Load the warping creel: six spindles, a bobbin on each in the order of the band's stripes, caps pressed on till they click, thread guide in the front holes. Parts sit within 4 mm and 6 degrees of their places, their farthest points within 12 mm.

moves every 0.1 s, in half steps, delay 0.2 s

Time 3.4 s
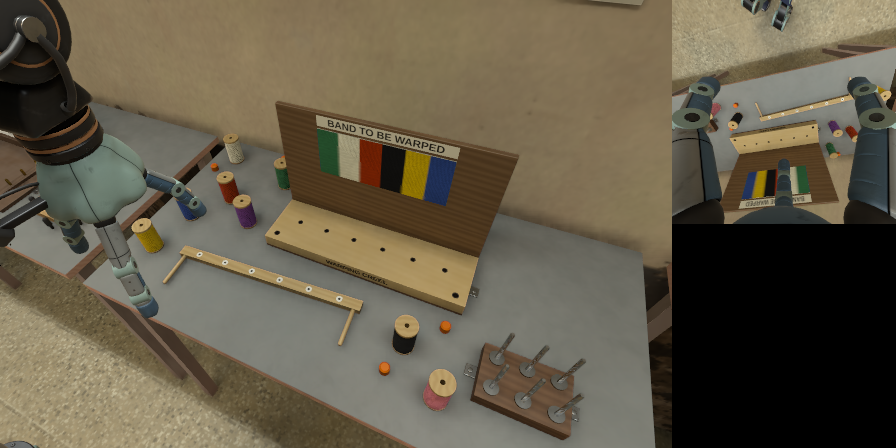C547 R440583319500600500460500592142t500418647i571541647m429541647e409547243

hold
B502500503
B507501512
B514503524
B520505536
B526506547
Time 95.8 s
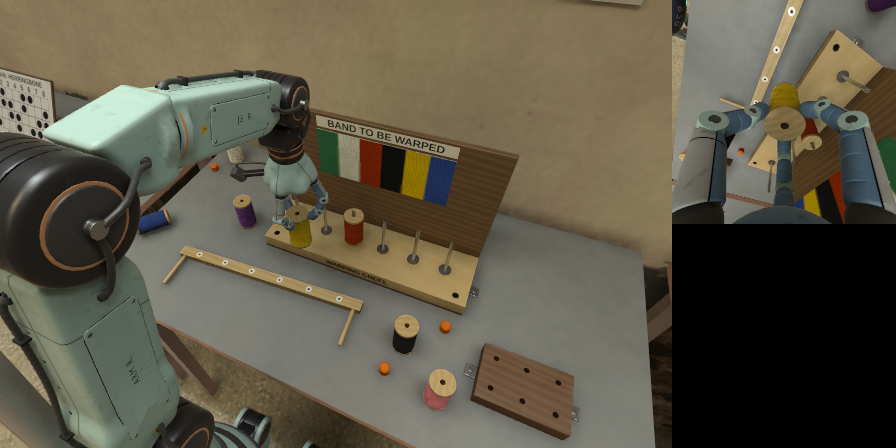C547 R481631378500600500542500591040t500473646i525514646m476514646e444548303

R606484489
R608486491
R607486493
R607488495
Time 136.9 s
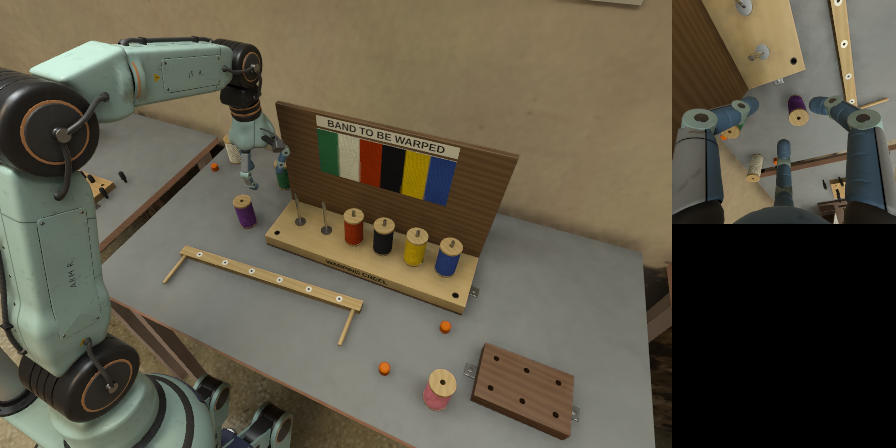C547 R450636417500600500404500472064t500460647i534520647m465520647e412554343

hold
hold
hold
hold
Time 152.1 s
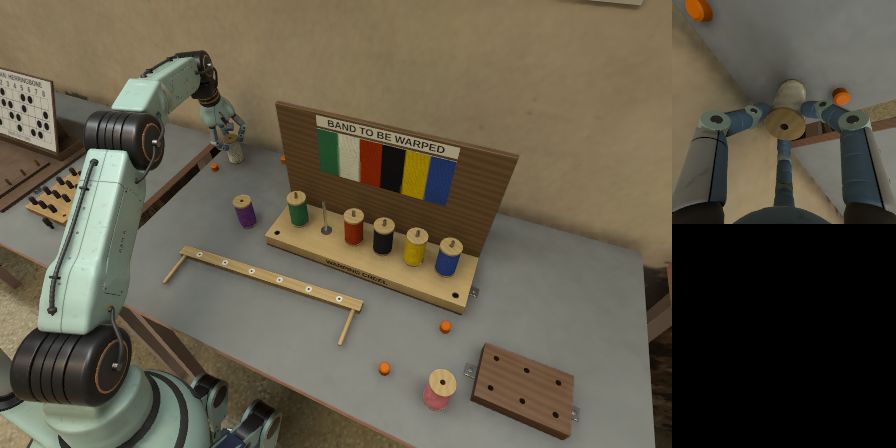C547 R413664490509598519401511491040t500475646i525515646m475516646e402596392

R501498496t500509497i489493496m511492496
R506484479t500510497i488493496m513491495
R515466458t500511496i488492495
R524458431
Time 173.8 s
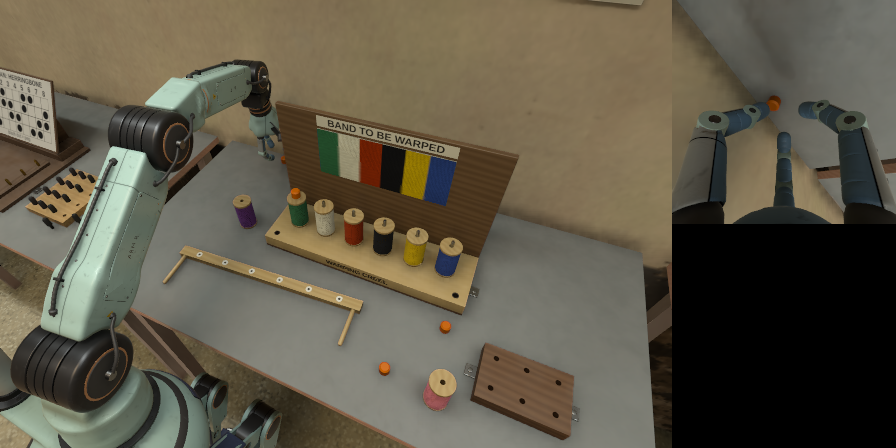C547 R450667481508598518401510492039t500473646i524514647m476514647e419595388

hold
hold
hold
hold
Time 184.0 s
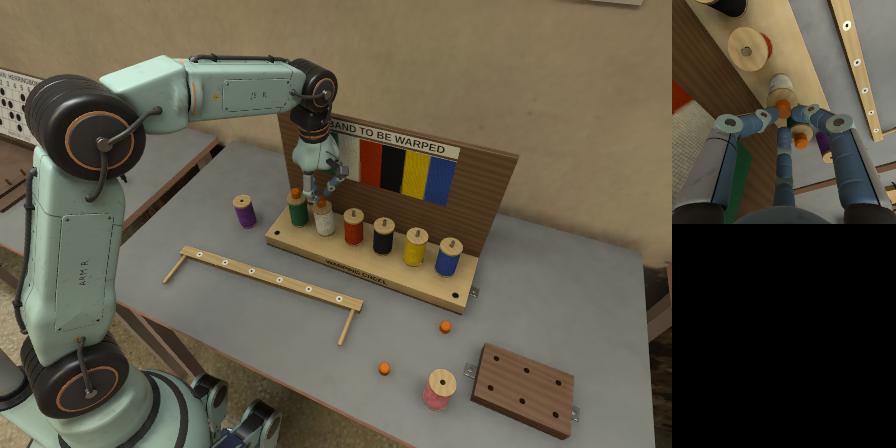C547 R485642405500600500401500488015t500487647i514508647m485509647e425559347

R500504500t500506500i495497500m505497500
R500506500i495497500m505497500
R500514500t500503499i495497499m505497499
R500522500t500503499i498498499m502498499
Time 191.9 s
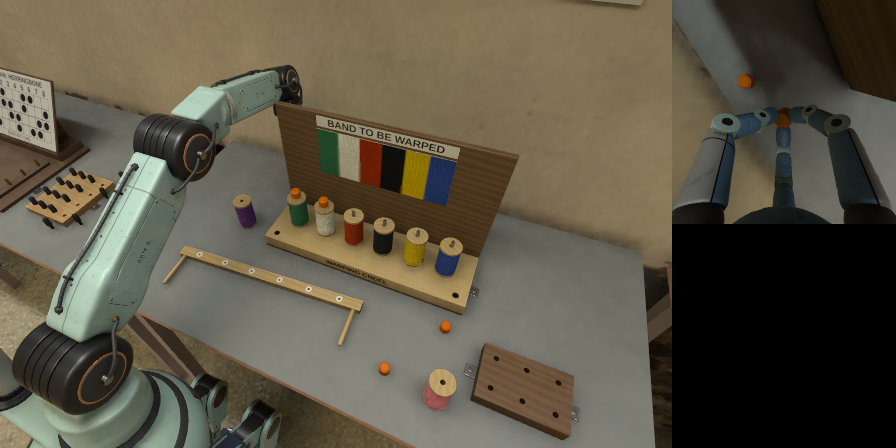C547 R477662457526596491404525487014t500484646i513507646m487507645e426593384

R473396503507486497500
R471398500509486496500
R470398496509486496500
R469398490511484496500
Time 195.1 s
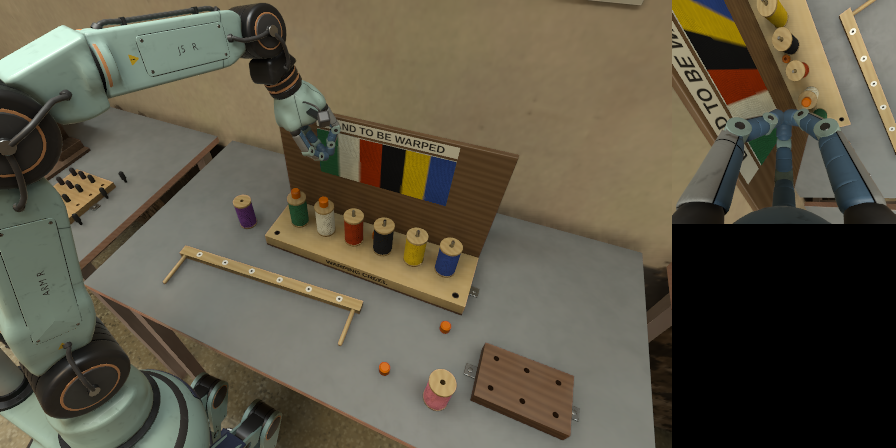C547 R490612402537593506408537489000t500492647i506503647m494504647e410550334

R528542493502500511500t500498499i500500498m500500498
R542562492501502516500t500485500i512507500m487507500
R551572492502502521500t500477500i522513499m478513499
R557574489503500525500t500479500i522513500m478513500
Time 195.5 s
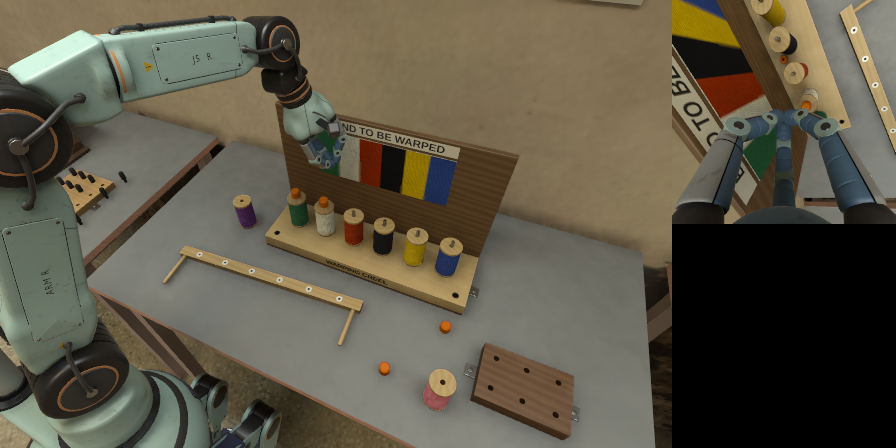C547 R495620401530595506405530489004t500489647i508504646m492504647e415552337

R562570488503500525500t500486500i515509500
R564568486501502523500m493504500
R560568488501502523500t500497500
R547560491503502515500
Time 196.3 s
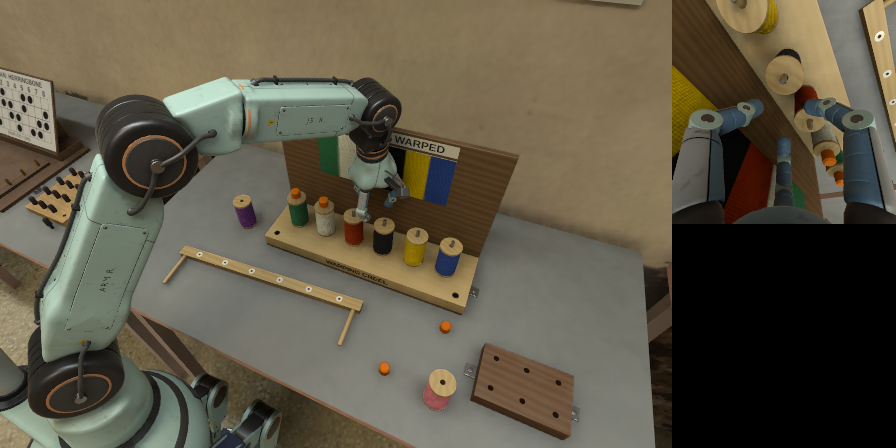C547 R514646397504600508401505491052t500466647i530517647m470517647e440567347

hold
hold
R500518500
R502538500
R502554500
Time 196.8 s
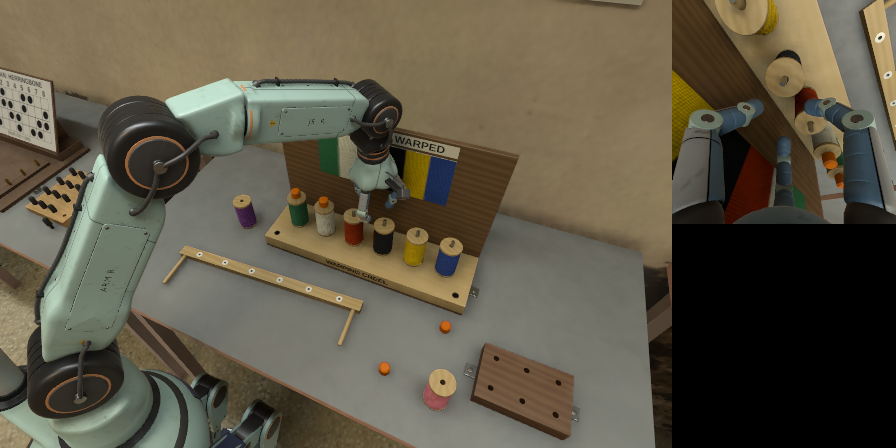C547 R514646398504600509401505491052t500466647i530517647m470517647e440567348

R500562500
R500564500
R500558500
R500548500
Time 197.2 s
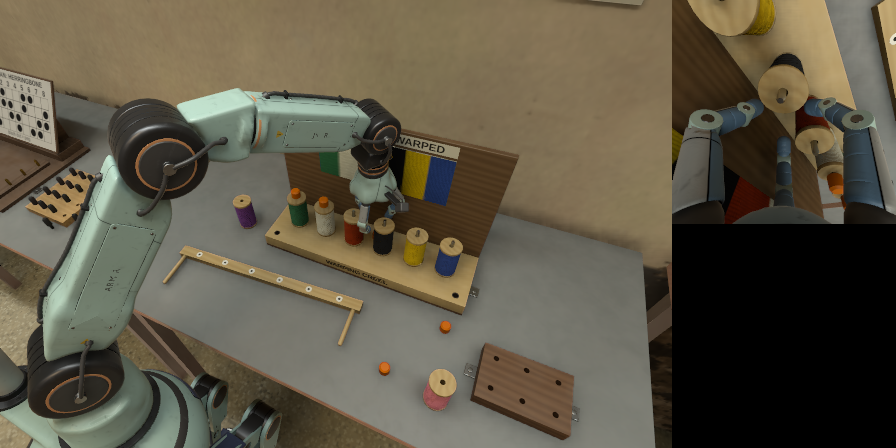C547 R514658398504600508401505491052t500466647i530517647m470517647e443570350

R498538500
R500526500
R500518500
R500512500
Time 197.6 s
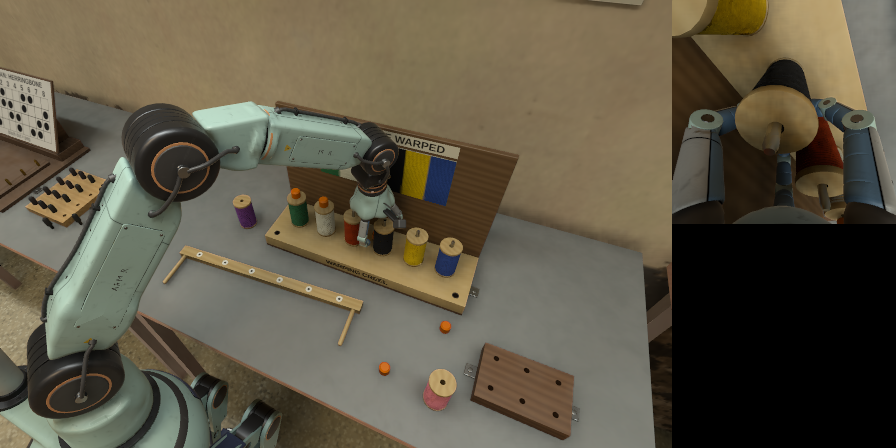C547 R514668398504600508401505491052t500466647i530517647m470517647e444572351

R500508500
hold
hold
hold
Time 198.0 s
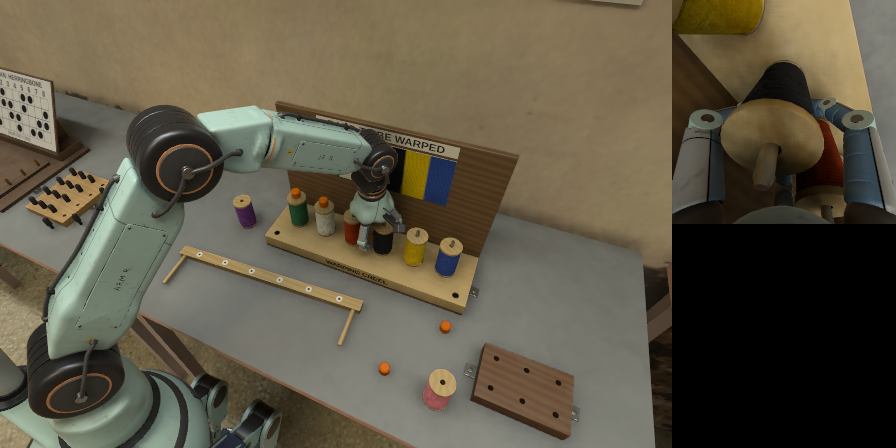C547 R515670398504600508401505491052t500466647i530517647m470517647e445573351

Rt500513500i489494500m510494500
Rm511494500
Rt500513500i489494500m511494500
Ri495497500
Rt500505500i495497500m505497500
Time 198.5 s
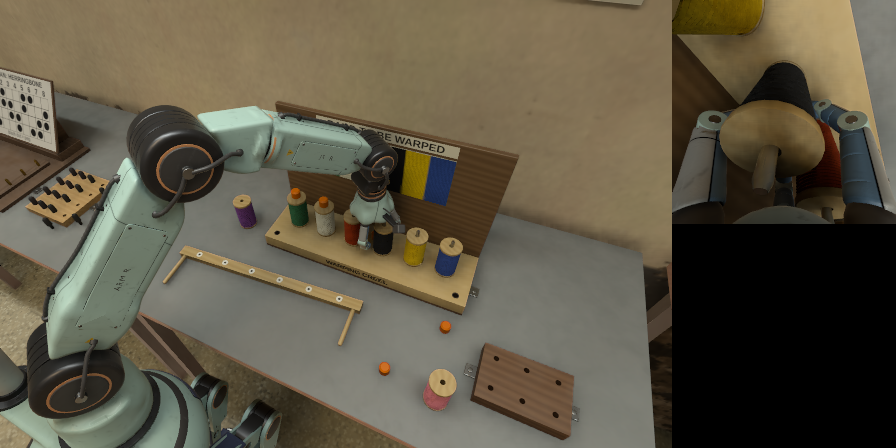C547 R515670398504600508401505491033t500477647i521512647m478512647e445573351

Rt500502499i498498499m502499499
Rt500506498i493496497m507496497
Rt500502499i497498499m503499499
Rt500505498i494497497m506497497
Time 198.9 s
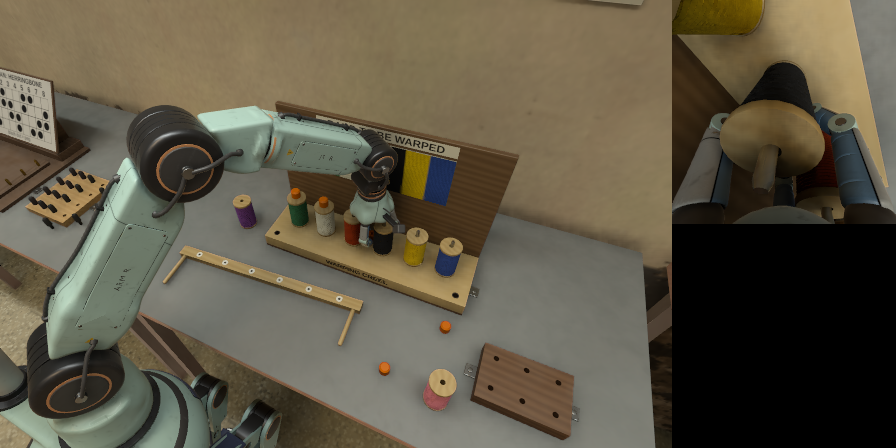C547 R515670398504600508401505491020t500483646i516509646m484509646e445573351

Rt500508496i490494495m510494495
Rt500510496i488493494m512492494
hold
Rt500509496i488494494
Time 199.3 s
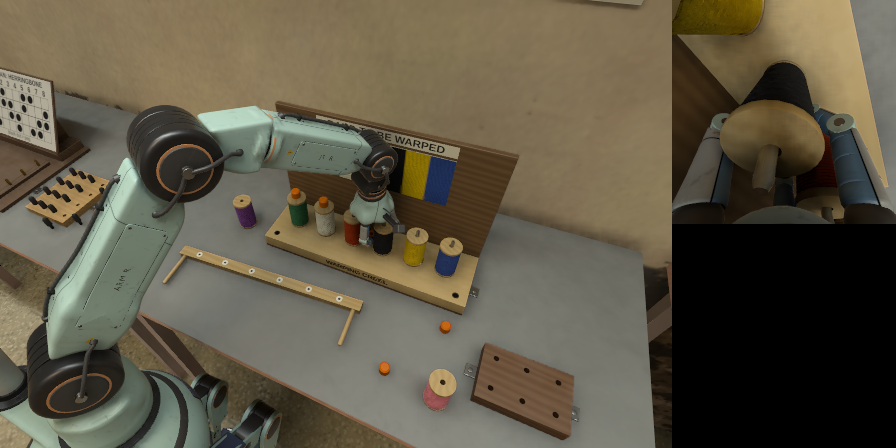C547 R515670398504600508401505491017t500484646i514508646m486509645e445573351

hold
R500502498t500508496i490495495m509494495
Rt500507497i491495496m508495496
Rt500506497i492496496
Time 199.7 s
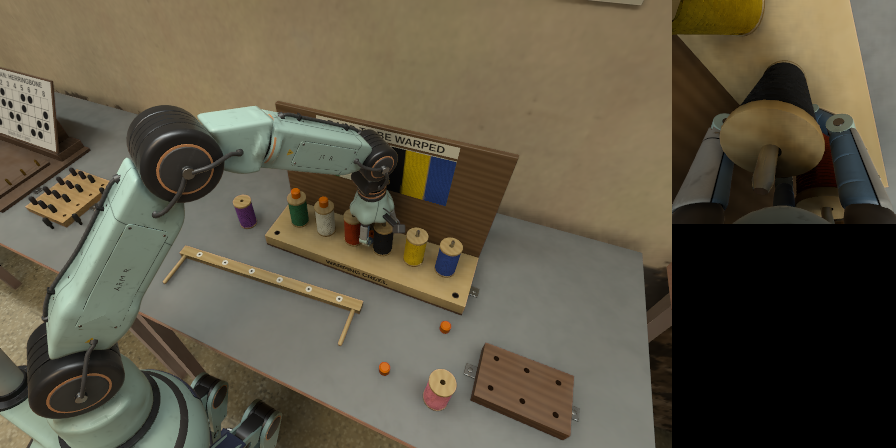C547 R515670398504600508401505491016t500485646i514508646m486508646e445573351

hold
Rm507495496
hold
hold
Rm508495496
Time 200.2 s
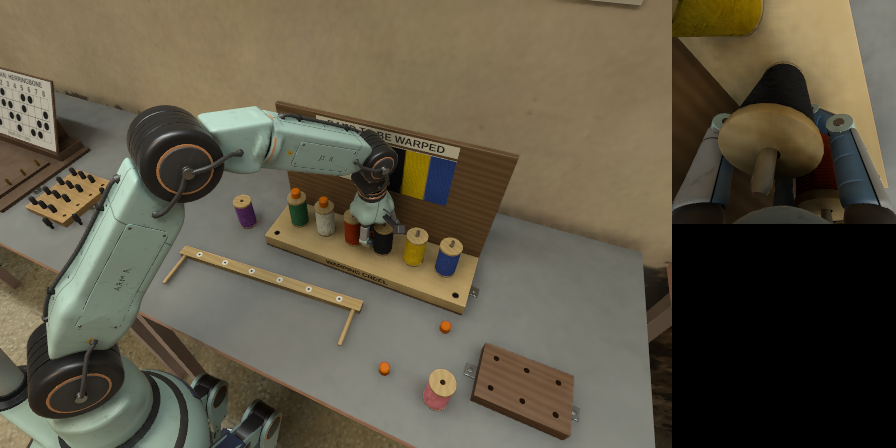C547 R515670398504600508401505491016t500484646i514508646m485508646e445573351

Ri492495496m509495496
Rt500507497
hold
hold
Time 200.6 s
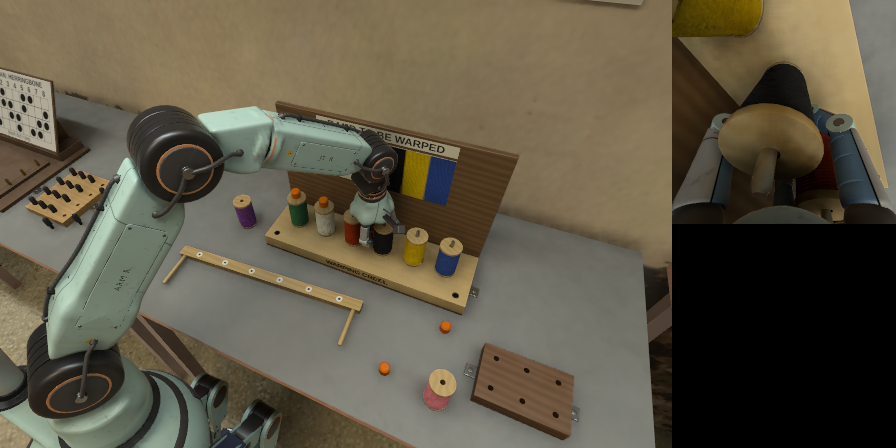C547 R515670398504600508401505491016t500484646i514508646m486508646e445573351

R500476500
R500450500
R500434500
R500426500
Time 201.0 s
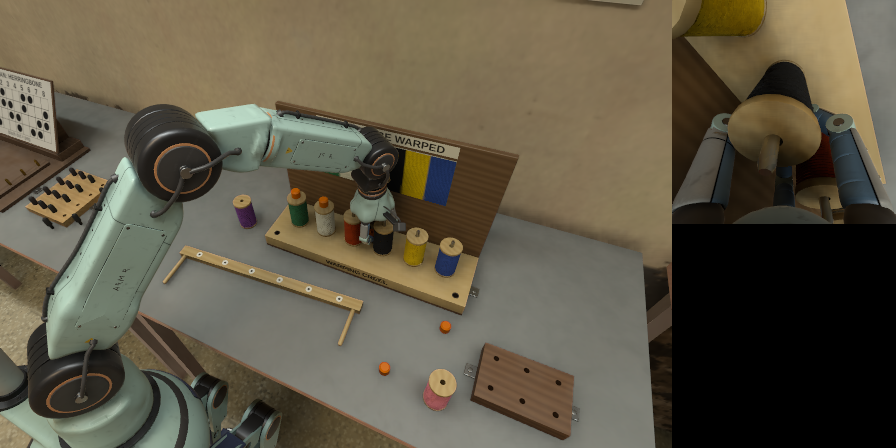C547 R515663398504600508401505491016t500484646i514508646m486508646e444571350

R498422498
R497426493
R494438489
R495450487
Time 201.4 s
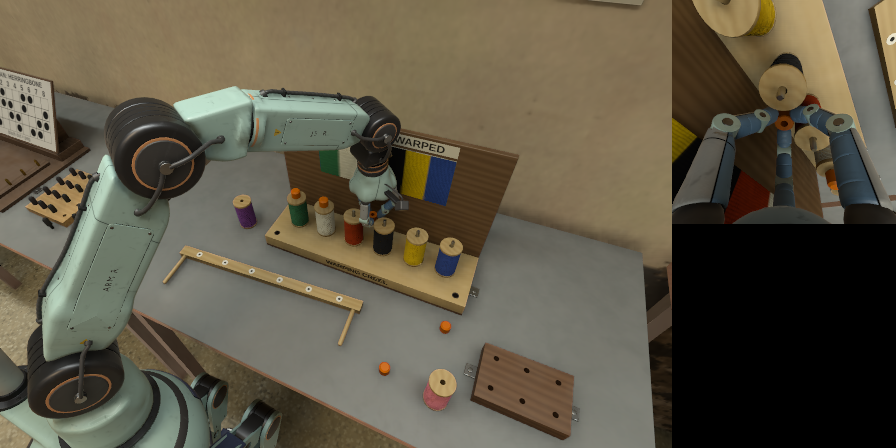C547 R514649397504600508401505491016t500484646i514508646m486508646e440567348

R496474491
hold
hold
hold
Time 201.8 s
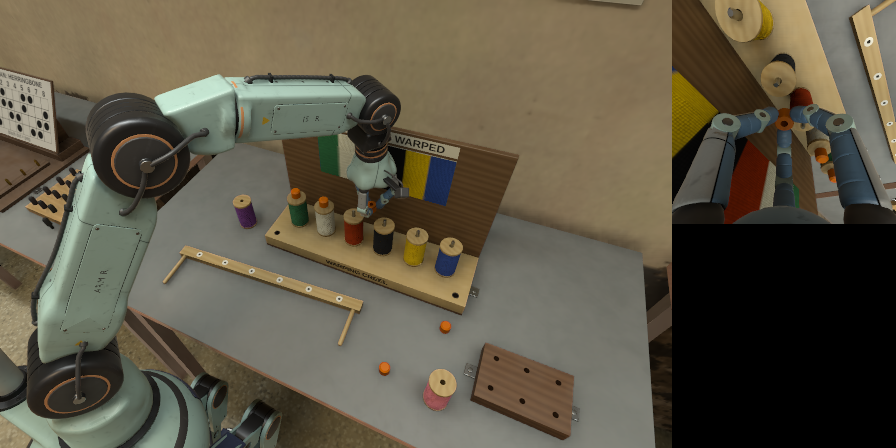C547 R513642395504600509401505491016t500484646i514508646m486508646e438565346

R474486505
R445472509
R417472518
R403480523t500506497i492497496m507495496
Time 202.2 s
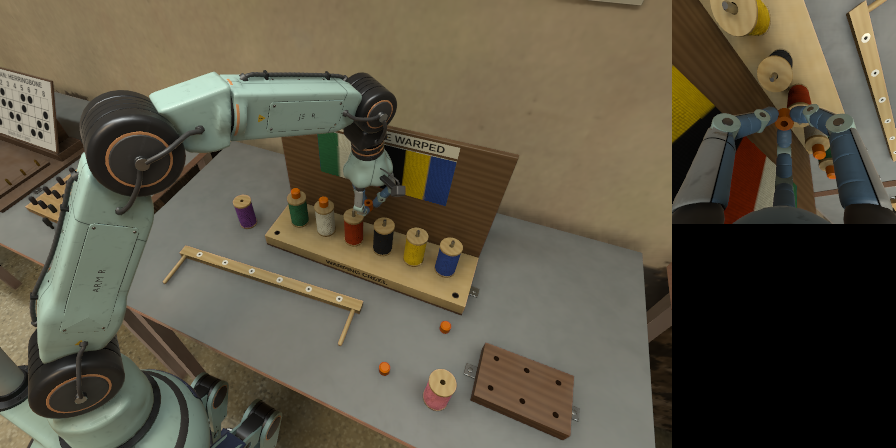C547 R506639396504600509401505491016t500484646i514508646m486508646e434562345

R393486525
R395492524500500502500
R395496526490506510500i492495496m508494495
R392500529482512519500t500507497i491495496m510494495
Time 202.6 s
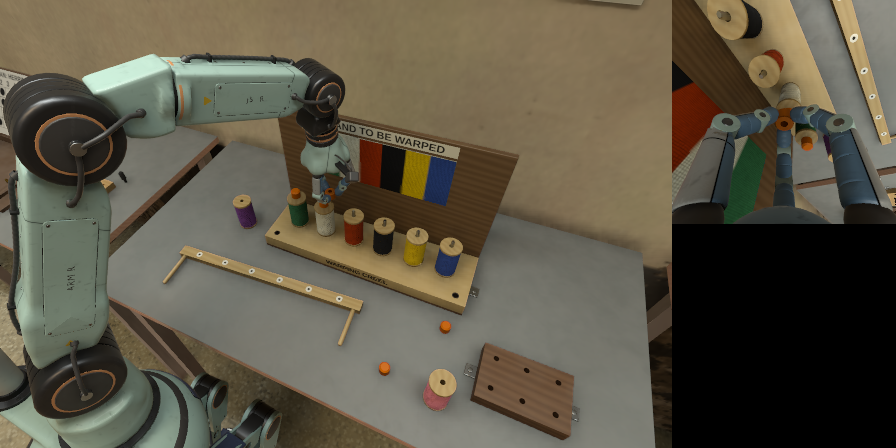C547 R483636402504600508400504492017t500484646i514508646m485508646e420555341

R396504530477516524500
R396506530474516525500t500508497i490494495
R396508532474516527500m510494495
R398510532474516525500
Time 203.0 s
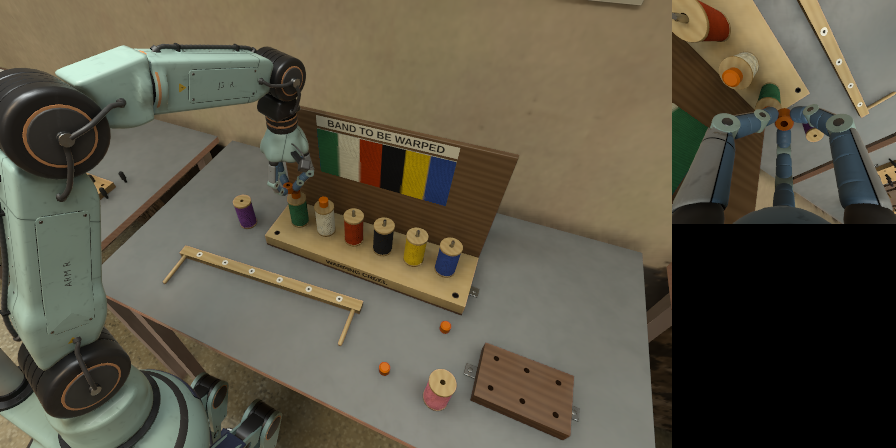C547 R462637407490599493401490502016t500484646i514508646m486508645e417556345

R397512536474516525500t500507497i491495496
R400514539474516525500i492496496m508495496
R401516543474516527500t500506497
R403520548474518525500m507495497
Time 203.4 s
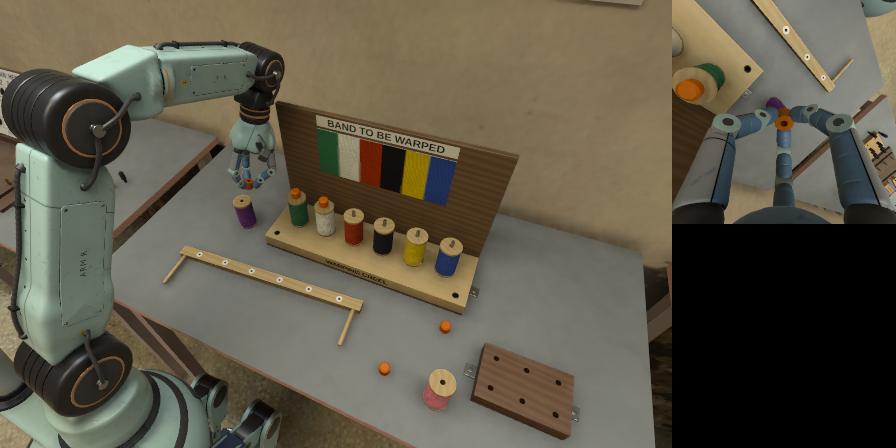C547 R440639414471593477405475517016t500484646i514508646m486508645e417561355

R406526552474518525500i493496497
R413530556476516526500m507496497
R420542563476516526500t500505498
R429554567474518525500
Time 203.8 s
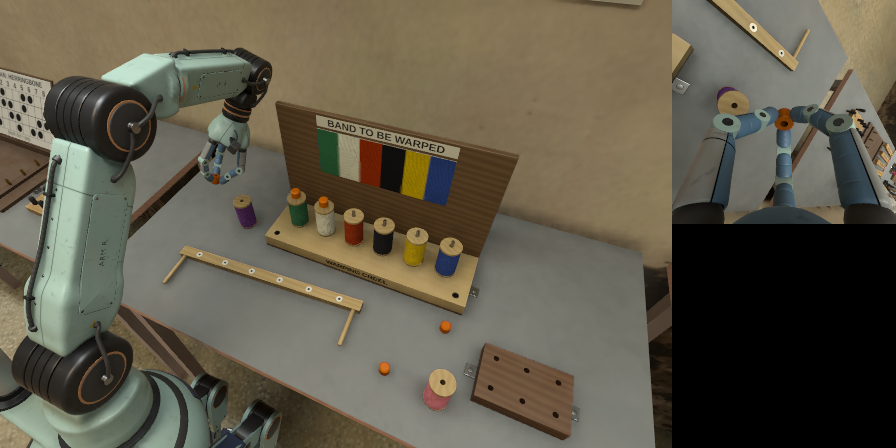C547 R419644424452581466413463534017t500484646i514508646m485508646e418571368

R446572563474518525500
R462586556476518526500
R479598543476518526500i494497497m506496497
R490606529476518526500
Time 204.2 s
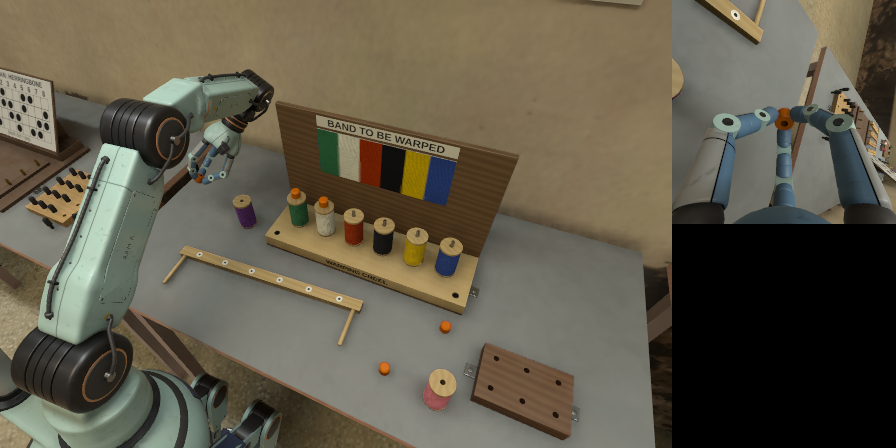C547 R406657437435564459426457552017t500484646i515508646m485509646e421591385

R499594516481514521500
R501574506487512514500
R500544502494506507500
R500524500
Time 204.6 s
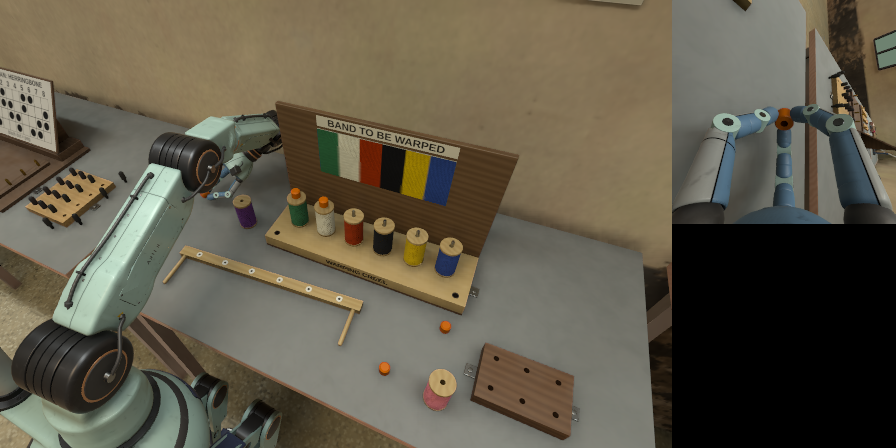C547 R404676442422547458438456565017t500484646i515508646m485508646e425613393

R500512500
R502506500
hold
hold
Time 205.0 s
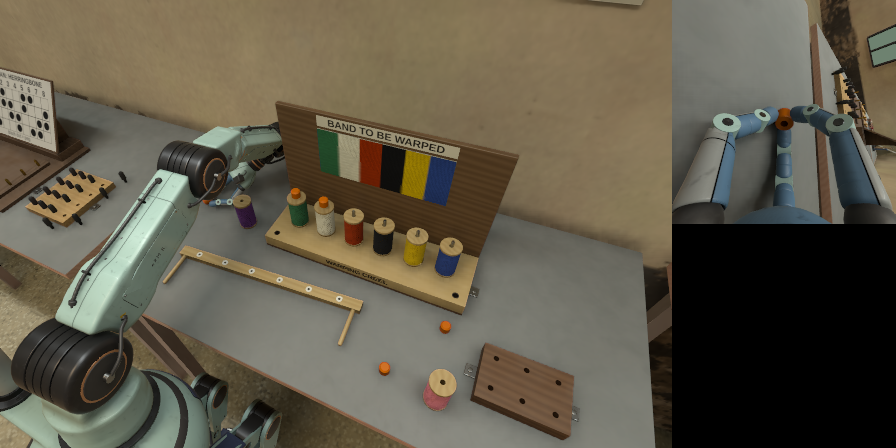C547 R404680442421546458439455566017t500484646i515508646m485508646e426616394

hold
R500502500t500502499i497499499m503498499
Rt500499500i499500500m501500500
Rt500498500i502501500m498501500
Rt500496500i504502500m496502500
R500498500t500489500i509505500m490505500
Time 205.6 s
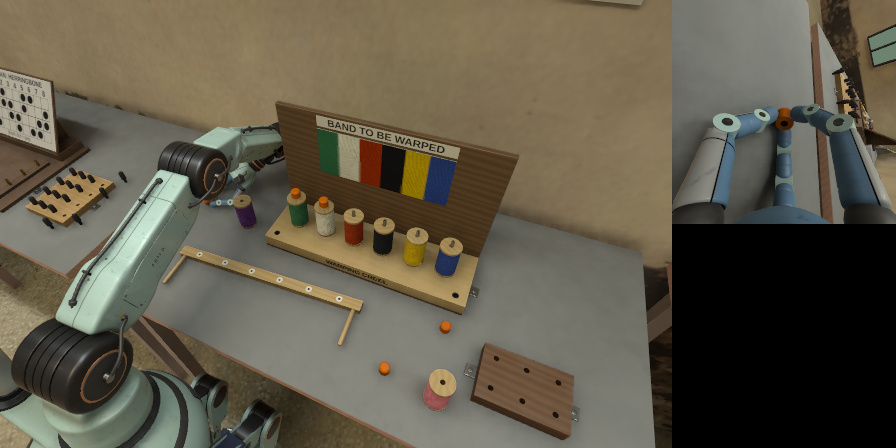C547 R404680442421546459439455566019t500483646i515509646m485509646e426616394

R500496500i508505500m489506500
R500496500m488506500
R500498500m491505500
Rm493503501
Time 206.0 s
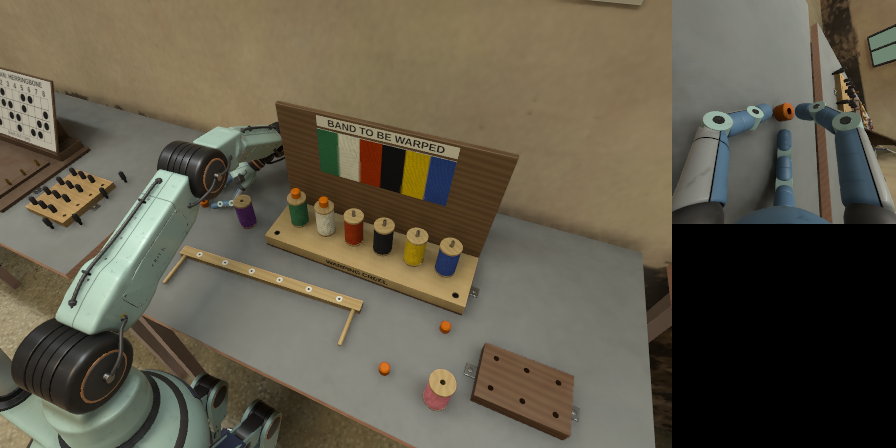C547 R404679442421546459439455566038t500473646i523513646m477514646e426615394

R500500500m494502501
Rm495500501
hold
R498500500m497499501
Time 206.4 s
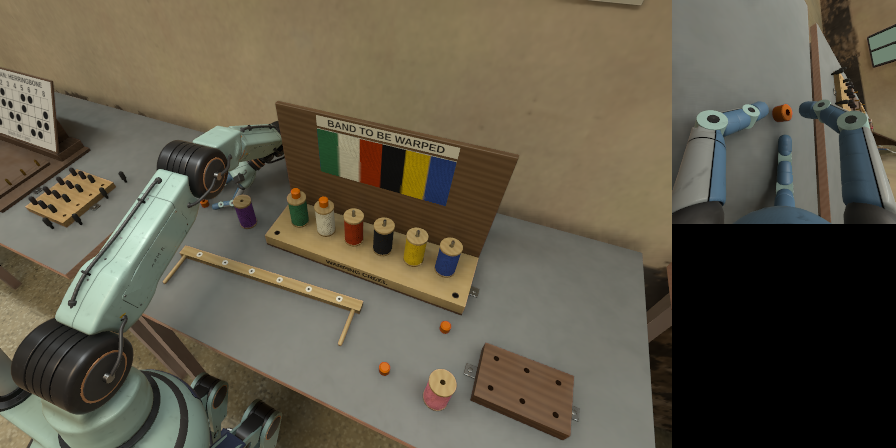C547 R404679442421546459439455565043t500472646i524514646m473517646e426615394

R493498496m498498501
R486496491
R482498488498500500500m500498501
R484500491m500498501
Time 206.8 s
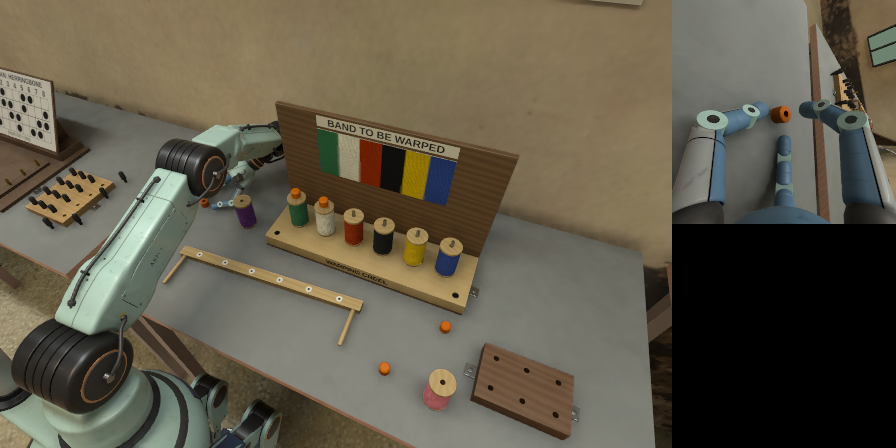C547 R403678441421546459439455566043t500472646i524514646m471516647e425613393

Rm502498500
R496500499m502499500
Rm502499499
Rm502499499
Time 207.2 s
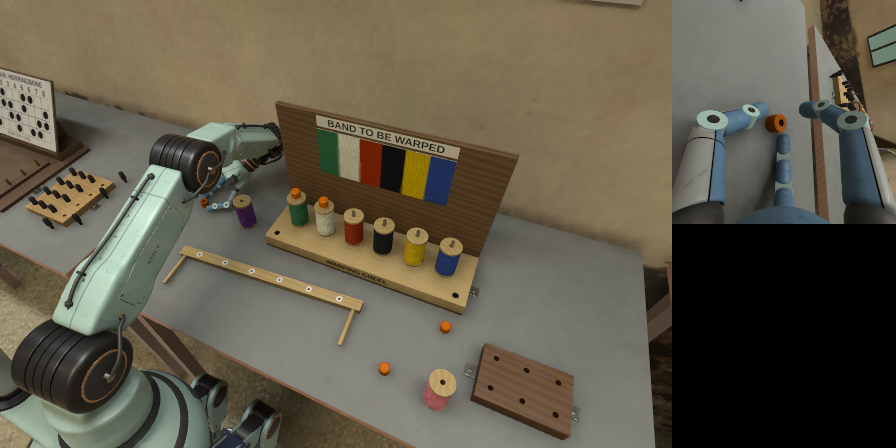C547 R401678439421546458439456566042t500472646i524514646m473515647e424611393

Rt500504501m504499500
hold
Rt500504501m503499501
Rt500506500m503498501
Rt500506499m503498500
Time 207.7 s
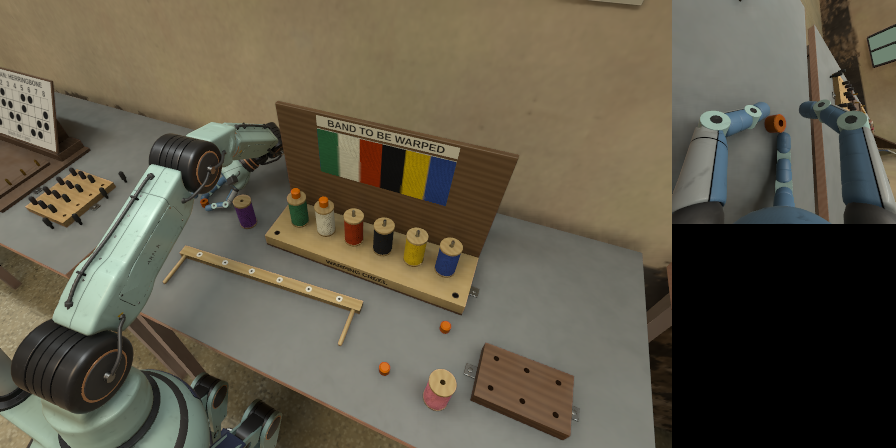C547 R401678439421546458439456566037t500475647i524514646m477513647e424611393

Rt500506499m504498500
Rm504498499
Rm504498499
Rt500502500m504497499
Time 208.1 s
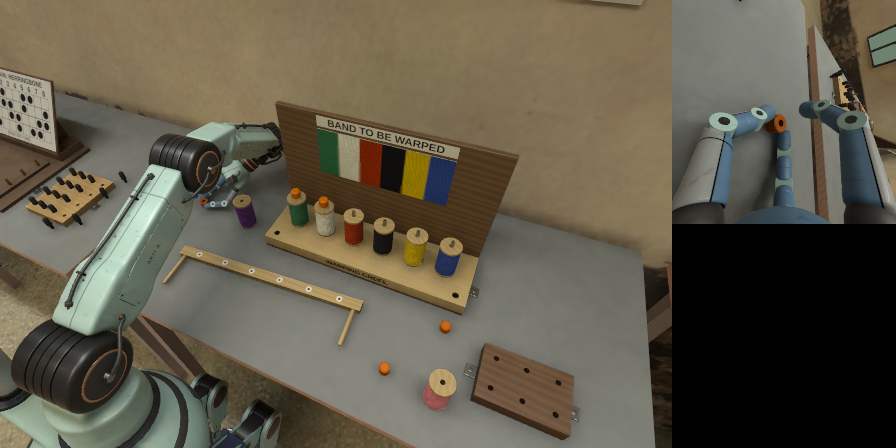C547 R401678439421546458439456566030t500482647i524514646m480512647e424611393

Rm504497500
Rt500504499m503497500
Rm503496500
Rt500505498m505495498
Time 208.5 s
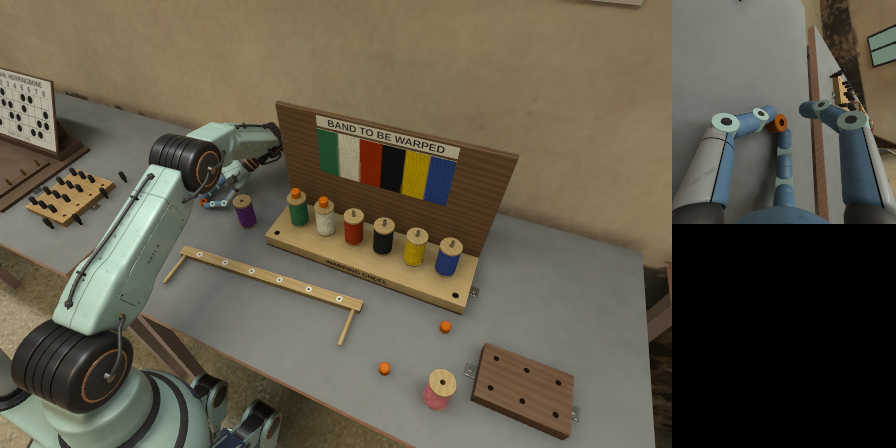C547 R401678439421546458439456566029t500482647i524514646m482511648e424611393

Rm506494497
R500496500502500498500
R500494500504500493500
R496492497510500482500
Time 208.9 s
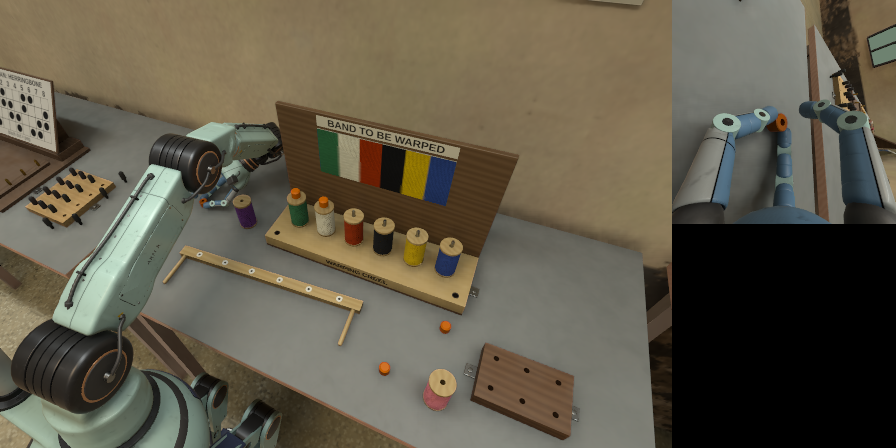C547 R401678439422546458439456566028t500483647i524514646m482511648e424610393

R495492497516500471500
R495492497517500467500
R496494497517500467500
R494496499517500465500
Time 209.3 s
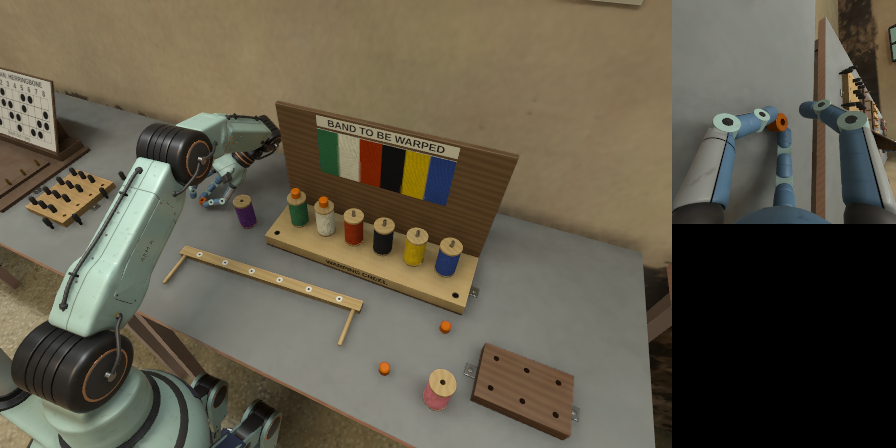C547 R400677439430561463433460562028t500483647i524514646m483511648e420597389

R494498499519500465500
R495498497519500467500
R495498497517500467500
R495498497517500467500
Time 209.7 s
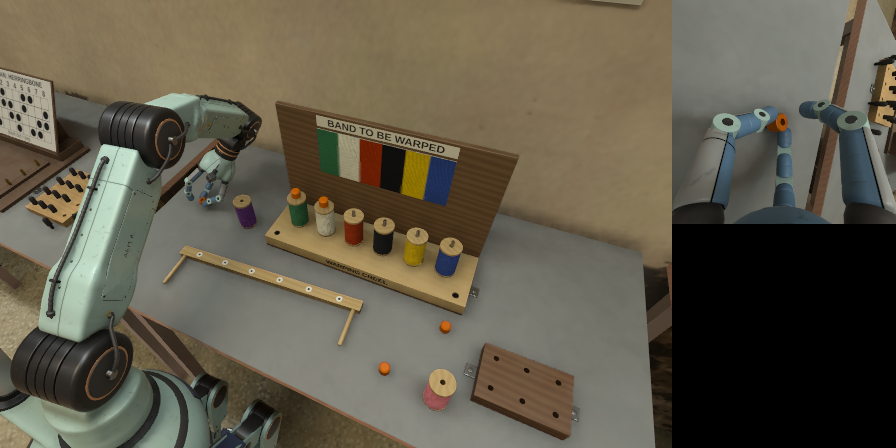C547 R400677439448581473424470558028t500483647i524514646m483511648e414583382

R493500496517500467500
R495500497517500465500
R494500499517498467500
R493500496517498467500
